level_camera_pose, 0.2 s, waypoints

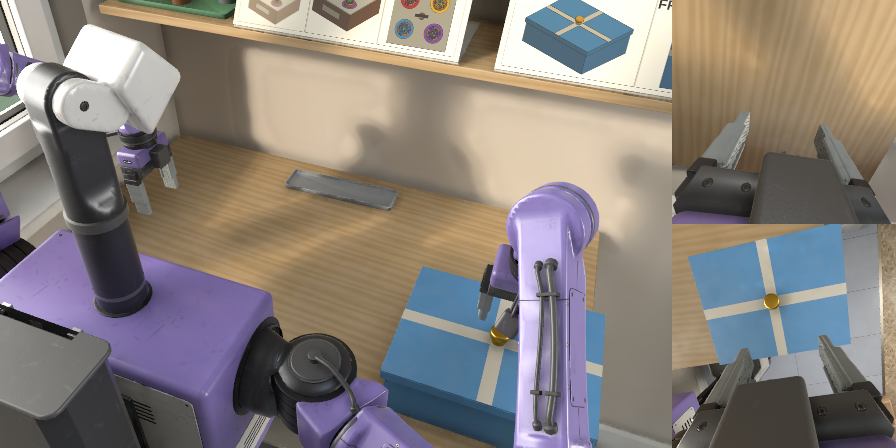R 249 597 529, 10 97 24, 93 0 -36, 83. L -351 729 964, 8 100 -3, -37 1 -93, 83. Base. Camera 841, 1 64 77, 100 -1 0
R562649382510597524593500464083 L412682491508600497463501407083 B500500500

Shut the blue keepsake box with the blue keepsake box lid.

R562647381509597522593500463083 L412682491508600497464501407083
